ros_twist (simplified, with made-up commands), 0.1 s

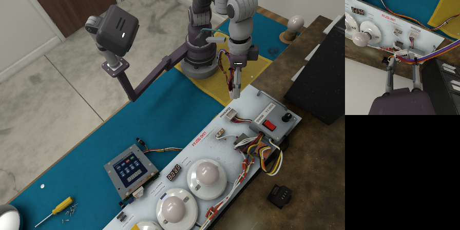R 279 -171 1147, 21 -9 -97, -55 81 -20, 31. Camera 410 -449 1575, -40 24 -89, 69 72 -12

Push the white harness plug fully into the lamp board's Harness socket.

twist: {linear: {x: 0.057, y: 0.093, z: -0.015}, angular: {x: 0.18, y: -0.10, z: -1.02}}
gripper: {position: 0.020}
